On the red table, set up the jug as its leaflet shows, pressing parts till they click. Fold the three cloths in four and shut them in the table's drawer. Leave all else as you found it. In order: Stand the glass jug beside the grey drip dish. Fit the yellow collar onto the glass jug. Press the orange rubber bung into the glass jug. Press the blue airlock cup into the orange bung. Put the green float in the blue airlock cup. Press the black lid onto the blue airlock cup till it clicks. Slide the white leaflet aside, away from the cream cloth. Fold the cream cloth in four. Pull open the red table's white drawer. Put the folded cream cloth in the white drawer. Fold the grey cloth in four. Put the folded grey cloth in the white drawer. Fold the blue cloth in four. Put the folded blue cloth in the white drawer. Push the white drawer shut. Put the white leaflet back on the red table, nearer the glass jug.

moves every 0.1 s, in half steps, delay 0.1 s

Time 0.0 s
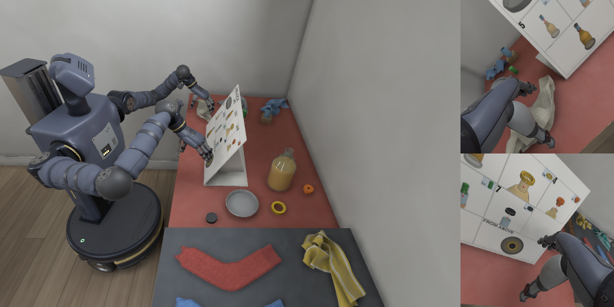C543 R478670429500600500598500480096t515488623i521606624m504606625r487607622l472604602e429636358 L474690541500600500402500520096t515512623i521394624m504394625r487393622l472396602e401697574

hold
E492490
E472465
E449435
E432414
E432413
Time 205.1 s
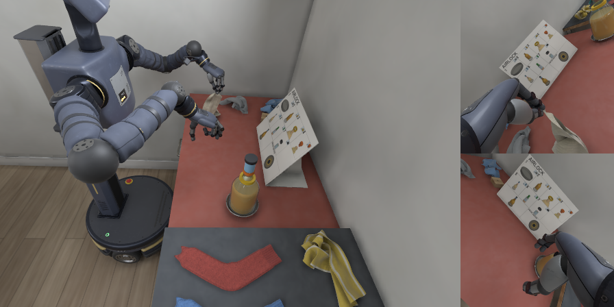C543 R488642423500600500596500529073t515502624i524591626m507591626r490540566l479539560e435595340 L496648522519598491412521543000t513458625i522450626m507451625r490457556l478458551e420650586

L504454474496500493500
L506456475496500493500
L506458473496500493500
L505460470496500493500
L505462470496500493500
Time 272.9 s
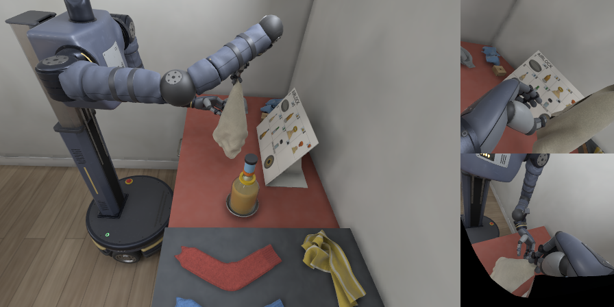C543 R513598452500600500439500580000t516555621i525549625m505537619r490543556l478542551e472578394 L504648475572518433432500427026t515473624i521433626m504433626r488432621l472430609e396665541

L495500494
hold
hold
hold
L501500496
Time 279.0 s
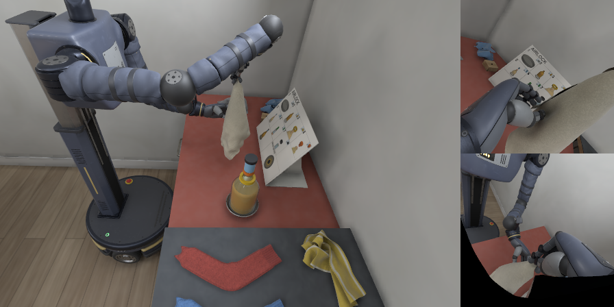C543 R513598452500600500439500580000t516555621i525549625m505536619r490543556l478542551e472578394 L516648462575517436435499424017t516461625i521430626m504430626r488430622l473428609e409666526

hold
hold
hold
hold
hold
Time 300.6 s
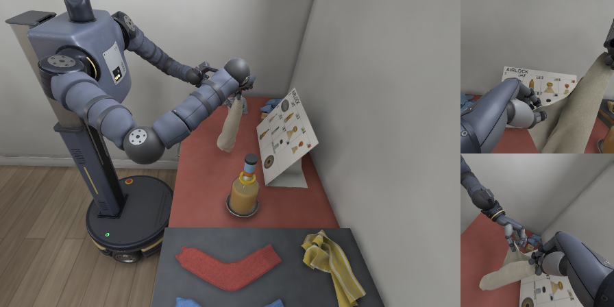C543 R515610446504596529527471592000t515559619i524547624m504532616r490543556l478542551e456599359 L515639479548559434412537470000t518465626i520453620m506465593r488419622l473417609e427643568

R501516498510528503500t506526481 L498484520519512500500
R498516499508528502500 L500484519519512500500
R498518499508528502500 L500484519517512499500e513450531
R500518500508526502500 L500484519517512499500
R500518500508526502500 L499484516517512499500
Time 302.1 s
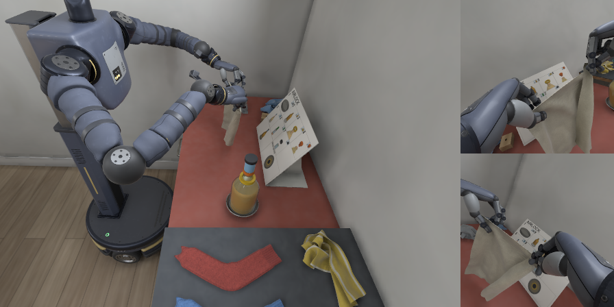C543 R515623448523589540580460544000t515559619i524547624m504532616r490543556l478542551e445607350 L514628492531584456411542517000t518465626i520453620m505465593r488419622l473417609e435611585

R500512506506516502500 L500488508511508499500
R498512506504516501500 L500490506511506499500
R499508504502512501500 L499494504506504500500
L500496500
hold
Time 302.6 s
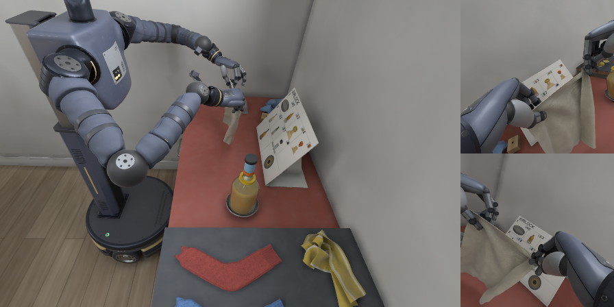C543 R516626449527587540586459531000t515559619i524547624m504532616r490543556l478542551e445613352 L514626494530588462412541525000t518465626i520453620m505465593r488419622l473417609e436607586

hold
hold
hold
hold
hold
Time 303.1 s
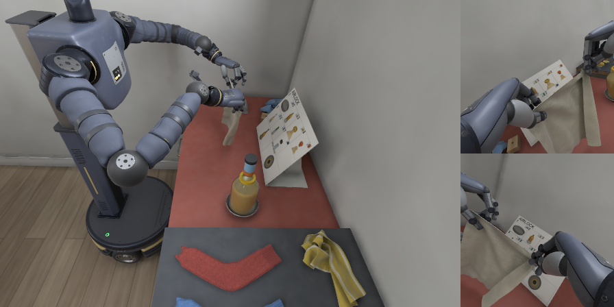C543 R516626449527588540586459531000t515559619i524547624m504532616r490543556l478542551e445613352 L514626493530587462412541525000t518465626i520453620m505465593r488419622l473417609e436607586

hold
hold
hold
hold
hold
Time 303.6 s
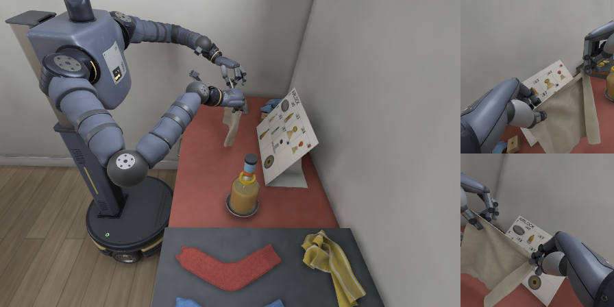C543 R516626449527588540586459531000t515559619i524547624m504532616r490543556l478542551e445613352 L514626493530587462412541525000t518465626i520453620m505465593r488419622l473417609e436607586

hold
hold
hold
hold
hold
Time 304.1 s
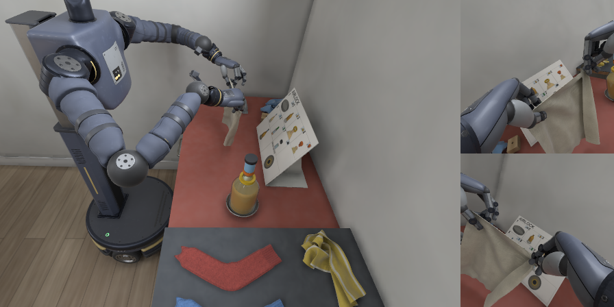C543 R516626449527588540586459531000t515559619i524547624m504532616r490543556l478542551e445613352 L514626493530587462412541525000t518465626i520453620m505465593r488419622l473417609e436607586

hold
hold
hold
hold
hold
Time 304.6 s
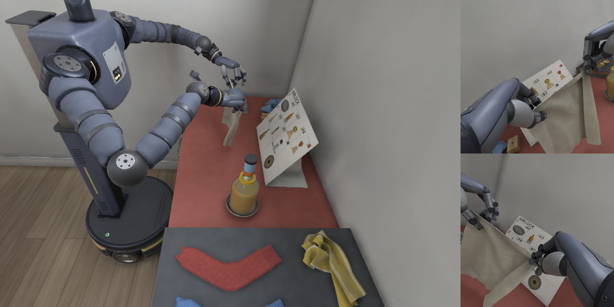C543 R516626449527588540586459531000t515559619i524547624m504532616r490543556l478542551e445613352 L514626493530587462412541525000t518465626i520453620m505465593r488419622l473417609e436607586

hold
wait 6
R500500500498494499500
R500500500498488499500
R501500498496486499500
R501500498496484499500
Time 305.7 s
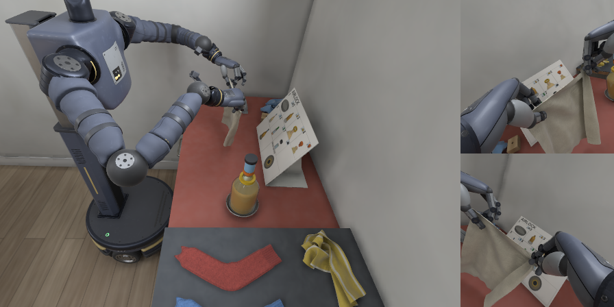C543 R516626450526588540584459536000t515559619i524547624m504532616r490543556l478542551e445612352 L514626493530587462412541525000t518465626i520453620m505465593r488419622l473417609e436607586

R501498498496482499500
R501498498494482498500
R501498498495480496500
R500500500494478498500
R501500498494478498500e504478495
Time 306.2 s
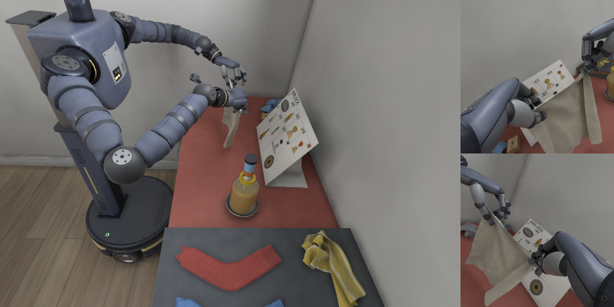C543 R516626449521589540576460551000t515559619i524547624m504532616r490543556l478542551e445608350 L514626493530587462412541525000t518465626i520453620m505465593r488419622l473417609e436607586

R502500499494476498500
R502500499494474498500
R500500500494474498500
R500498500493474496500
R502498501493474496500
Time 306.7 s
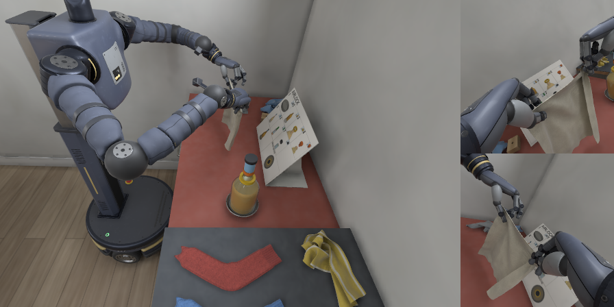C543 R516626449513591539562462569000t515559618i524547624m504532616r490543556l478542551e447604351 L514626493530587462412541525000t518465626i520453620m505465593r488419622l473417609e436607586

R502500501492474498500
R500500500492472498500
R500498500493472496500
R500498500495472496500
R500500500494472498500
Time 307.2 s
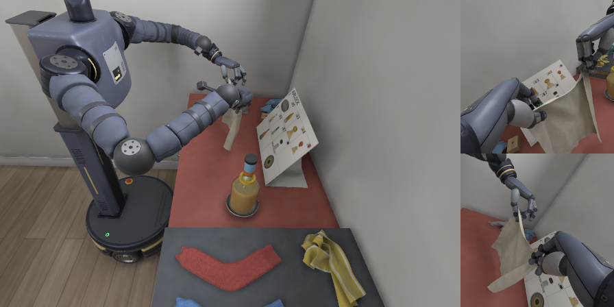C543 R516626449507593535541465584000t515559618i524547624m504532616r490543556l478542551e451604355 L514626493530587462412541525000t518465626i520453620m505465593r488419622l473417609e436607586

R502500501492472498500e520494523
R502500501492474498500
R502498501492474498500
R500500500492474498500
R500498500493474496500
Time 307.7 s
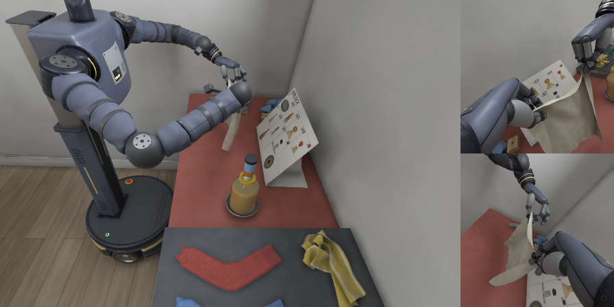C543 R516626449500595530517470594000t515559618i524547624m504532616r490543556l478542551e456604361 L514626493530587462412541525000t518465626i520453620m505465593r488419622l473417609e436607586

R500498500493476496500
R500500500494476498500
R500500500494476498500
R502500501494478498500
R502498501494480498500
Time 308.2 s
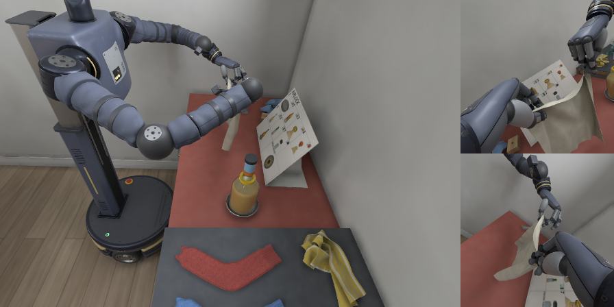C543 R516626448497597524494476597000t515559618i524547624m504532616r490543556l478542551e461602368 L514626493530587462412541525000t518465626i520453620m505465593r488419622l473417609e436607586

R500500500494482498500
R500500500494482498500
R499498502494482498500
R500498500497484497500
R500500500497488497500
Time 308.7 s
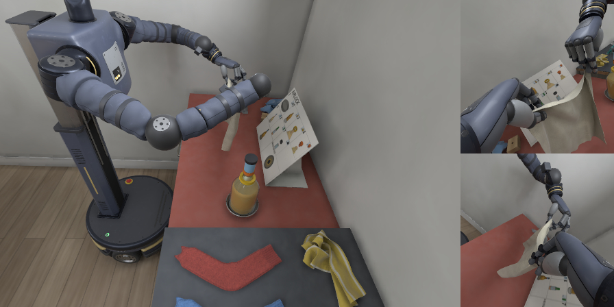C543 R516626448494598518476481595000t515559618i524547624m504532616r490543556l478542551e465600374 L514626493530587462412541525000t518465626i520453620m505465593r488419622l473417609e436607586

R500500500498494499500
hold
hold
hold
hold
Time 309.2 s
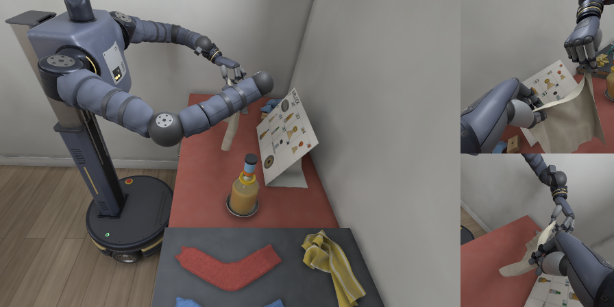C543 R516626448494598517470482594000t515559618i524547624m504532616r490543556l478542551e466599376 L514626493530587462412541525000t518465626i520453620m505465593r488419622l473417609e436607586

hold
hold
hold
Rt500488505i500502501m502517509r500499503l501499502
Rr500498505l501498504
